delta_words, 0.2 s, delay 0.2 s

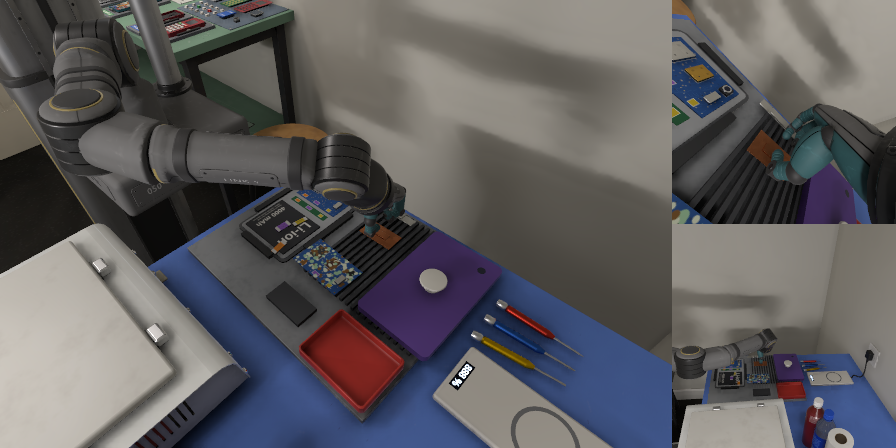R 61 472 455, -1 100 0, 70 0 71, 10, tips 14 23 91, 15 55 91, 5 36 62. Base. Camera 501, -2 71 70, 100 3 0

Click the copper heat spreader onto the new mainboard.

R left 5 down 11 near 5 ccw 2 tipright 1 open 1t500499500i500499500m500500500 B500500500
